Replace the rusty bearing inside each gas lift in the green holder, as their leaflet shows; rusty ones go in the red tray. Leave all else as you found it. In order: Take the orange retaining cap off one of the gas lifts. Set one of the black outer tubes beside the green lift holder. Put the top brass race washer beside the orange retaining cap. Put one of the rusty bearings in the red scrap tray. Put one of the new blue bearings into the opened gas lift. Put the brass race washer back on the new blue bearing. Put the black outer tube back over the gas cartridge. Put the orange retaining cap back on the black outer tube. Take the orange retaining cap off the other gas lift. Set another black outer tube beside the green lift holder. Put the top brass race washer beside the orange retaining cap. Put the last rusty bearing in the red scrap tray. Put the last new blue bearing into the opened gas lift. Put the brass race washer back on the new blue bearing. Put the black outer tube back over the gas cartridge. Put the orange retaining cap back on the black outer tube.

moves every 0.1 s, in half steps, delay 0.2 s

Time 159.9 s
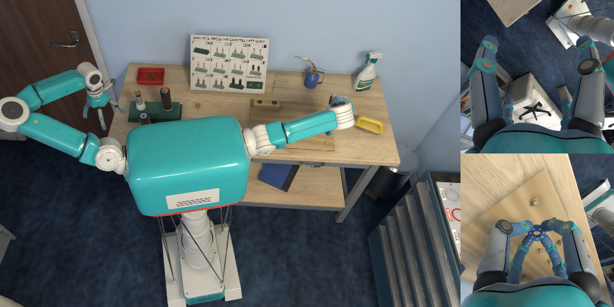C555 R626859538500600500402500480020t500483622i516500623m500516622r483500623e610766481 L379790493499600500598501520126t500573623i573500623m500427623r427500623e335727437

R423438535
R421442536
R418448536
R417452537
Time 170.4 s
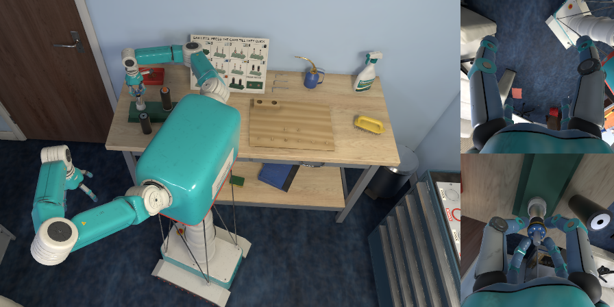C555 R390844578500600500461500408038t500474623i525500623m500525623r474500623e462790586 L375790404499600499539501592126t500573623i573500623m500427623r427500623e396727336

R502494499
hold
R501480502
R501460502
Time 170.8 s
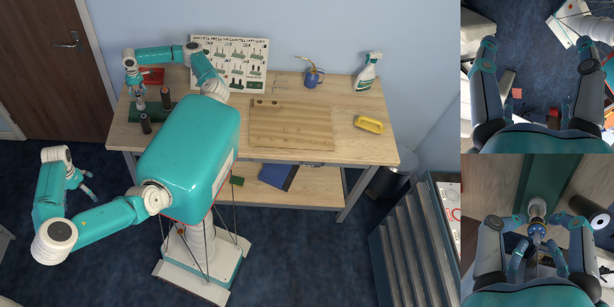C555 R390844578500600500461500408047t500469623i530500623m500530623r470500623e462790586 L375790404499600499539501592126t500573623i573500623m500427623r427500623e396727336

R504452499
R507458499
R524464504
R546470509
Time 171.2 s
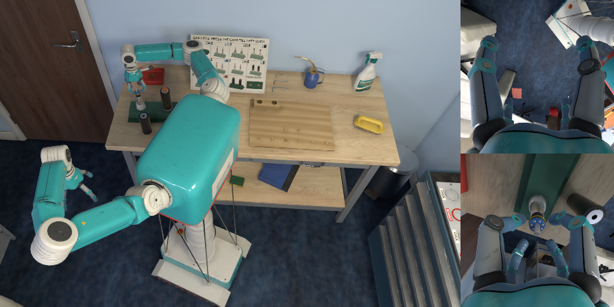C555 R390837578500600500461500408047t500469623i531500623m500530623r470500623e462787587 L375790404499600499539501592126t500573623i573500623m500427623r427500623e396727336

R571474514
R588474516
R598478518e596458520
R600484519
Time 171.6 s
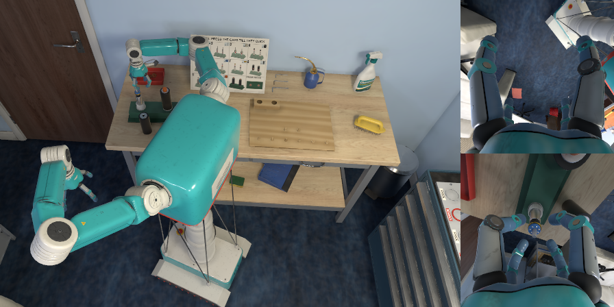C555 R399831580500600500461500408047t500469623i531500623m500530623r470500623e471783590 L375790404499600499539501592126t500573623i573500623m500427623r427500623e396727336

R602492518
R600498519
R599508520
R598518518
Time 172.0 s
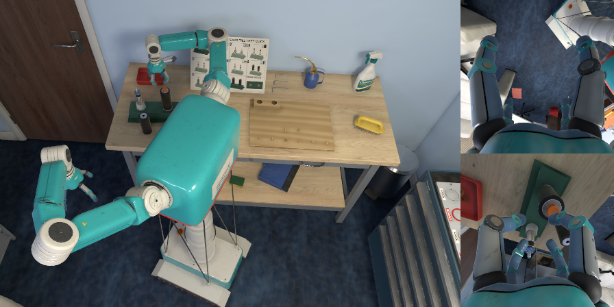C555 R421828583500600500461500408047t500469623i531500623m500530623r470500623e493774593 L375790404499600499539501592126t500573623i573500623m500427623r427500623e396728336

R595530518
R589542518
R579556515
R570568513
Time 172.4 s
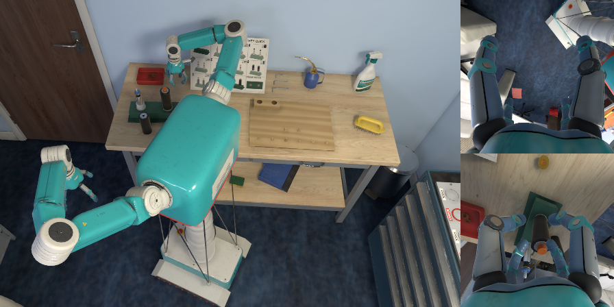C555 R443833588500600500461500408048t500469623i531500623m500530623r470500623e512760588 L375790404499600499539501592126t500573623i573500623m500427623r427500623e396728336

R559578512
R546586509 L500496500
R533592506
R522594505
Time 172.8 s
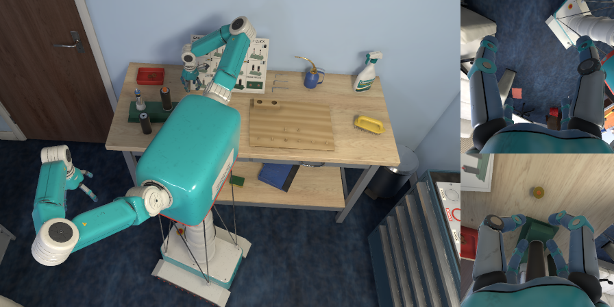C555 R458848590500600500461500408048t500469623i531500623m500530623r470500623e518754584 L375790404499600499539501592126t500573623i573500623m500427623r427500623e396728336

R514582501
R507560499
R503532500
R500510500
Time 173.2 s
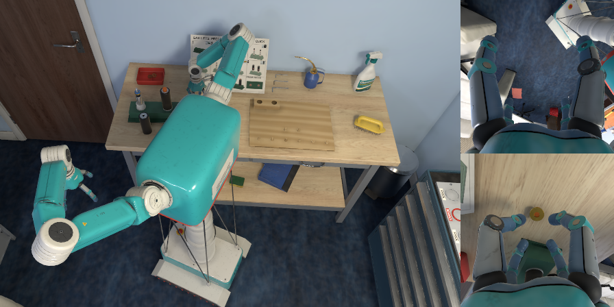C555 R464868592500600499461499408048t500469623i531500623m500530623r470500623e516766588 L375790404499600499539501592126t500573623i573500623m500427623r427500623e396728336

hold
hold
R502498499 Le497488500
R500514500t500501500i497500500m500497500r503500500
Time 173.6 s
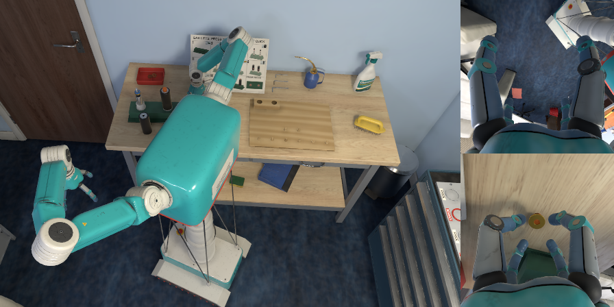C555 R464873592500600500461500408048t500469623i531500623m500530623r470500623e516769588 L375790404499600500539501592126t500573623i573500623m500427623r427500623e396728336

R500530503t500509498i487500496m500487496r513500496
R500538500t500502500i497500500m500497500r503500500
R500532500t500509497i487500495m500487495r513500495
R502518499t500498501i504500502m500505502r495500502
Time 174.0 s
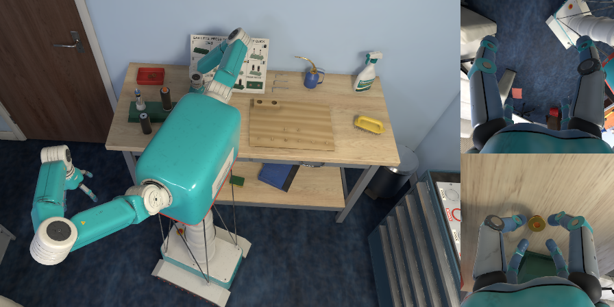C555 R464877592500600500461500408041t500472622i527500622m500526622r474500622e515773589 L375790404499600499539501592126t500573623i573500623m500427623r427500623e396726336

Ri505500502
Ri508500503m500508503r492500503
Rt500498501i504500501
Rt500503500i497500500m500497500r503500500
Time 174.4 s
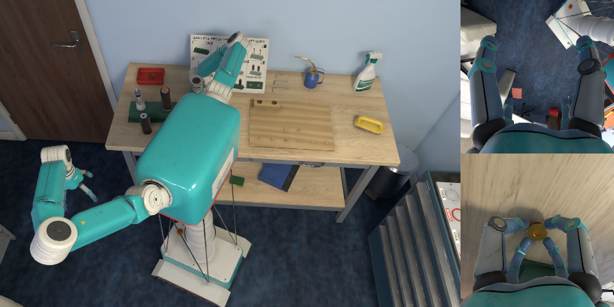C555 R464882592500600500461500408037t500474622i524500622m500524622r476500622e514777589 L375790404499600499539501592126t500573623i573500623m500427623r427500623e396727336

Rt500510500i495500500m500492500r505500500
Rt500505500m500495500
Rt500504500i495500500m500495500r505500500
Rt500503500i495500500m500496500r505500500
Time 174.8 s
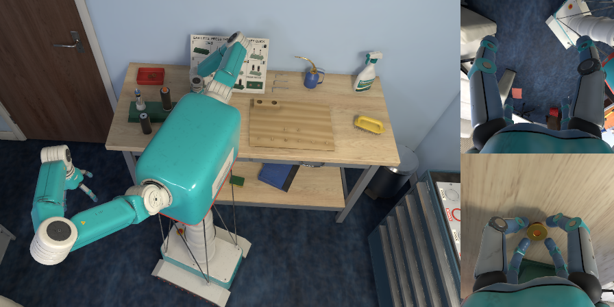C555 R464882592500600500461500408035t500476623i525500623m500524623r475500623e514777589 L375790404499600500539501592126t500573623i573500623m500427623r427500623e396727336

Ri495500500m500496500r505500500
Rt500502499i497500499m500497499r503500499
Rm500497498
hold
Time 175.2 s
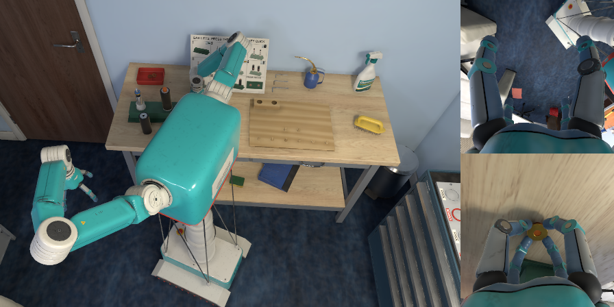C555 R464882592500600500461500408026t500481623i520500623m500520624r480500623e514777589 L375790404499600500539501592126t500573623i573500623m500427623r427500623e396727336

Ri499500499
hold
hold
R500474500
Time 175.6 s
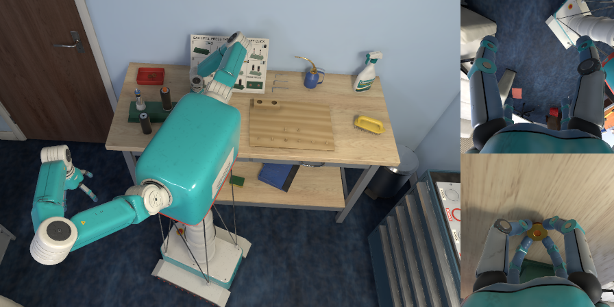C555 R464882592500600500461500408026t500480623i520500623m500520623r480500623e514777589 L375790404499600499539501592126t500573623i573500623m500427623r427500623e396727336

R497448500
R494424499
R490406498
R482398497
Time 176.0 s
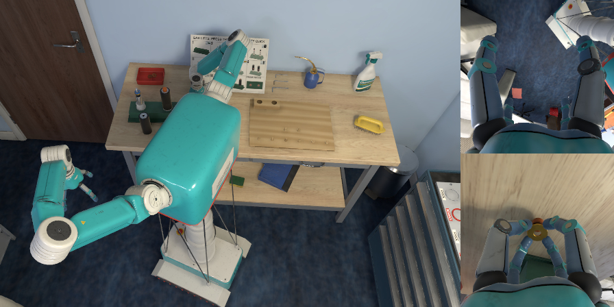C555 R463877592500600500461500408026t500480623i520500623m500520623r480500623e515772589 L375790404499600499539501592126t500573623i573500623m500427623r427500623e396727336

R474398493
R462402492
R454406491
R446412490
